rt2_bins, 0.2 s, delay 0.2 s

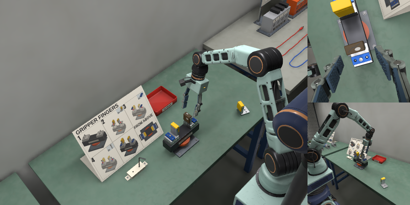R 540 -62 215, -1 26 -97, 100 -4 -2, 66. Base. Camera -176 749 1426, 53 -43 -73, -68 -73 -6

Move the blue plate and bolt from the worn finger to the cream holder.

0 128 127 121 128 128 128 133 128 128 128
